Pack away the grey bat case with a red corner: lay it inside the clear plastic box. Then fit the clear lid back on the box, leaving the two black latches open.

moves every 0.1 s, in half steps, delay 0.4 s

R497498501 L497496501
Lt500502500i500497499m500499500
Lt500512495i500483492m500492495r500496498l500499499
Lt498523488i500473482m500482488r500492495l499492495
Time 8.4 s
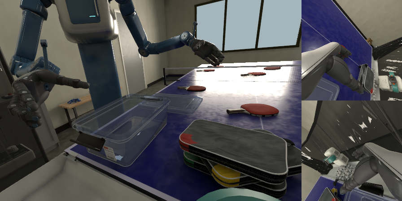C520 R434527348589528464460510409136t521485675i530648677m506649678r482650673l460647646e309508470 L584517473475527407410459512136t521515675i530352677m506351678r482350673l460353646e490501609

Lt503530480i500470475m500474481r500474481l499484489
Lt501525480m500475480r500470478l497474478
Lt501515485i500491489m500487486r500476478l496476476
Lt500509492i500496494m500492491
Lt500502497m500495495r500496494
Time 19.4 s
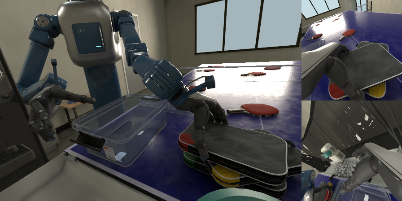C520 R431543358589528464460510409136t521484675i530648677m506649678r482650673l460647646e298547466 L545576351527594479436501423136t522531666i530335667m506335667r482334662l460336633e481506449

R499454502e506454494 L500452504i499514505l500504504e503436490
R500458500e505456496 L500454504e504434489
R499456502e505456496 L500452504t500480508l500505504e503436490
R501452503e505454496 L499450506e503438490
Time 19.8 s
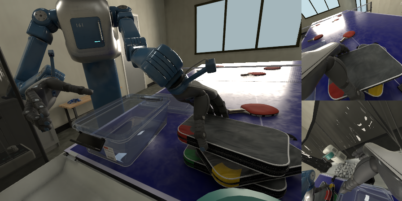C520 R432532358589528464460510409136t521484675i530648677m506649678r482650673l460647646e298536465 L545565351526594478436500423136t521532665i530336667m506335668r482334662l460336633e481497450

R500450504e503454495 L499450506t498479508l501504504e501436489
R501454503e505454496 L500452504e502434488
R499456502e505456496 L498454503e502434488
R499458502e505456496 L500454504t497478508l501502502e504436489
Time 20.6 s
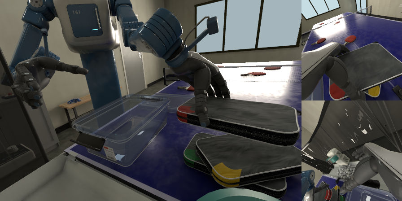C520 R432514358589528464460510409136t521484675i530648677m506649678r482650673l460647646e298518466 L545548351526594478436500423136t522533666i530336667m506336668r482335663l459339635e481479450

R498452503e503454495 L499450506e502432488
R499452502e504454493 L498450503e504432489
R499454502e506456494 L500454504e504434489
R501460503e505456496 L499458506e504434489
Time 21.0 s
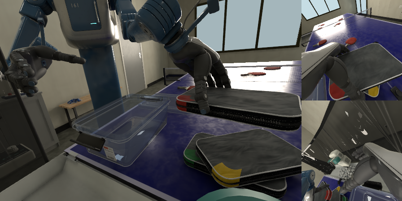C520 R432506358589528464460510409136t521484675i530648677m506649678r482650673l460647646e298509466 L545539351526594478436500423136t521533666i530336667m506336668r482335662l459338635e481470450

R501466503e505456498 L499464506e503430486
R501478503e505470498 L499474506e503440486
R498490503
hold
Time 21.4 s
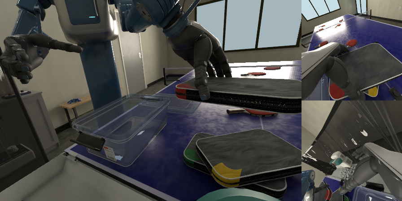C520 R432498358589528464460510409136t521484675i530648677m506649678r482650673l460647646e298502466 L545531351526594478436500423136t521533666i530336667m506336668r482335662l459338635e481463450

hold
hold
hold
L488494514
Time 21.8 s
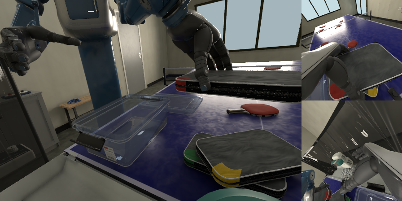C520 R432493358589528464460510409136t521484675i530648677m506649678r482650673l460647646e298496466 L545526351526594478436500423136t521533666i530336667m506336668r482335662l459338635e481456450

L477494521501502498500t498477508i499512505m500505501l502504503
L466500532501508498500
L461502538499514497500e490576551
L451510546498520499500e496588569
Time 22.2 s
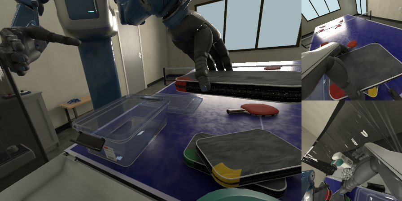C520 R432493358589528464460510409136t521484675i530648677m506649678r482650673l460647646e297496466 L545526351526594478436500423136t521533666i530336667m506336668r482335662l459338635e481457451

R501496503 L446514552500528500500
L442520559500534500500
L436522563500538500500
L429524566500540500500
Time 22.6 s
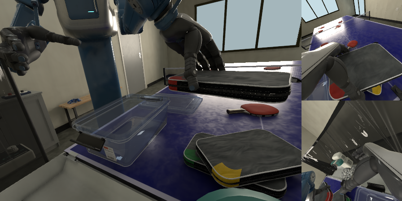C520 R431493358589528464460510409136t521484675i530648677m506649678r482650673l460647646e297496466 L539527356526594477433501426136t521533666i530336668m506336668r482335662l460338635e478469458

L429522566500540500500
L432524565500540500500e500562603
L433524563500540500500e508552601
L433526563500542500500
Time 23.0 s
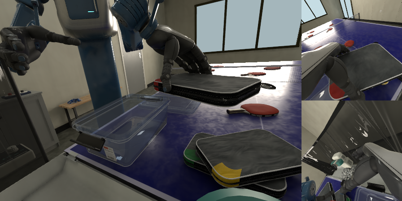C520 R432493358589528464460510409136t521484675i530648677m506649678r482650673l460647646e298496466 L525531368519594471416500446136t521533666i530336668m506336668r482335662l460338635e474494484

L434524562500540500500i500511504l501504503e515536597
L432522561500540500500e553522591
L431522558500540500500e574510585
L433526559502542501500e562506582
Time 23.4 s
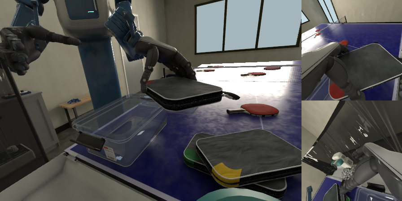C520 R431493358589528464460510409136t521484675i530648677m506649678r482650673l460647646e298496466 L510536380510594467404501472136t521533666i530336668m506336668r482335662l460338635e475506506

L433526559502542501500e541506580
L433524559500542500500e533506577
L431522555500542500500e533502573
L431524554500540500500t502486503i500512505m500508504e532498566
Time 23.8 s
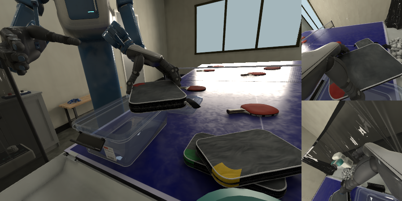C520 R431493358589528464460510409136t521484675i530648677m506649678r482650673l460647646e298496466 L498540391503594466400502496136t521532666i530336667m506336668r482335662l460338635e483509521

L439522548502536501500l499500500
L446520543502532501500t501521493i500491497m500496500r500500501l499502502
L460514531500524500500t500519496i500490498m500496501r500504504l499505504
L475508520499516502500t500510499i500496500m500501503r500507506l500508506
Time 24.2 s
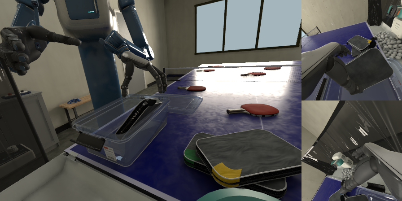C520 R432493358589528464460510409136t521484675i530648677m506649678r482650673l460647646e298496466 L481546403493594467404504529136t519511674i530347672m506341669r482337663l461342638e492510541

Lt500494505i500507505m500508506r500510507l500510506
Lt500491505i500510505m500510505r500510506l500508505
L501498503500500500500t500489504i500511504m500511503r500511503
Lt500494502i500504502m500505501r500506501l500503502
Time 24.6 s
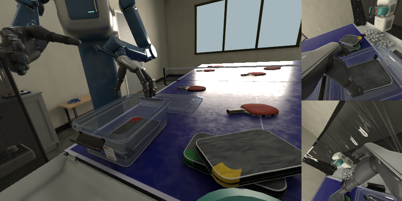C520 R432493358589528464460510409136t521484675i530648677m506649678r482650673l460647646e298496466 L471550411488594469412504548136t521524670i530343672m506341672r482339666l460345641e496509550

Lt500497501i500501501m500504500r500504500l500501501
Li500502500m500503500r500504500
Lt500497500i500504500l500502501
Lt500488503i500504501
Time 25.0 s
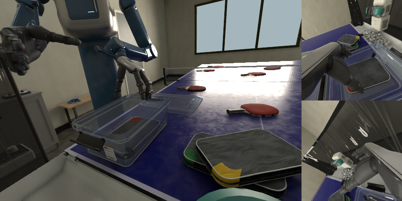C520 R432493358589528464460510409136t521484675i530648677m506649678r482650673l460647646e298496466 L470550412487594470413504549136t521513676i530356678m506354678r482353672l460354647e496509550

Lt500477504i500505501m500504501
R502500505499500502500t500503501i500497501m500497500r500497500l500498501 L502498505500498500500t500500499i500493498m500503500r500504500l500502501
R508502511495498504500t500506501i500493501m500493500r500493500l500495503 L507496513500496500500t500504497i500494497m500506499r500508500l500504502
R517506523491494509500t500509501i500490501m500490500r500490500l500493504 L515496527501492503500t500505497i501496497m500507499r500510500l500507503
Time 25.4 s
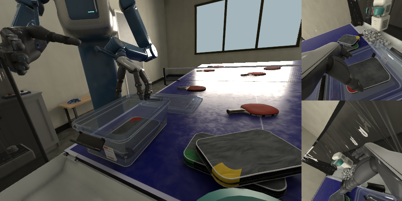C520 R432493358589528464460510409136t521484675i530648677m506649678r482650673l460647646e298496466 L470550412487594470413504549128t521509677i529363680m506357678r483357672l460358649e496509550

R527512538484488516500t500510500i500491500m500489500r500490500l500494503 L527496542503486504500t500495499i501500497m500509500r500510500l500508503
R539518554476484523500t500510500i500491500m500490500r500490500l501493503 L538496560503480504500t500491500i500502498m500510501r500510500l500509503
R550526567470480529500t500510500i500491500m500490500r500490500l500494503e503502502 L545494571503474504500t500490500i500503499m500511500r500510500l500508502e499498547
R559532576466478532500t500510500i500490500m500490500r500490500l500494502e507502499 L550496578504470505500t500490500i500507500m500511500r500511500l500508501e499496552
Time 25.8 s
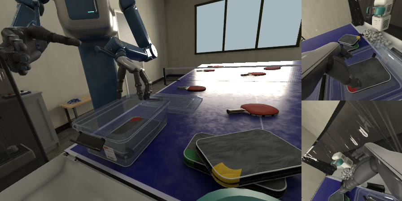C520 R432493358589529464460508409136t521488676i530644678m506646678r482646673l460645647e298496466 L471550413487594470412503548117t521502678i529364681m506362678r483361672l461362650e496509551

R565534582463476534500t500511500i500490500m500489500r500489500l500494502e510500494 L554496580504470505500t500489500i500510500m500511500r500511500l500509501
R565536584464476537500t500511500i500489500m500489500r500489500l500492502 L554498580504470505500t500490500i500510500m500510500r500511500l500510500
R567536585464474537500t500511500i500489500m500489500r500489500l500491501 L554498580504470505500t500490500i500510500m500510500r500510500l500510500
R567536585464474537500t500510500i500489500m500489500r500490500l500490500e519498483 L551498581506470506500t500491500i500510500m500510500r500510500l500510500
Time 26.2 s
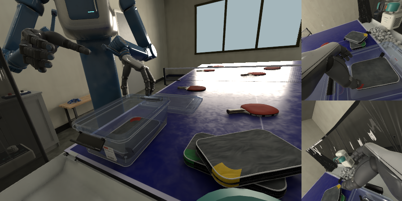C520 R440498368587538468470489405109t522501677i530631678m506632678r482632673l461633653e298497467 L478549423488594469407500536102t521494677i530366678m506374678r483375672l461373654e496509560

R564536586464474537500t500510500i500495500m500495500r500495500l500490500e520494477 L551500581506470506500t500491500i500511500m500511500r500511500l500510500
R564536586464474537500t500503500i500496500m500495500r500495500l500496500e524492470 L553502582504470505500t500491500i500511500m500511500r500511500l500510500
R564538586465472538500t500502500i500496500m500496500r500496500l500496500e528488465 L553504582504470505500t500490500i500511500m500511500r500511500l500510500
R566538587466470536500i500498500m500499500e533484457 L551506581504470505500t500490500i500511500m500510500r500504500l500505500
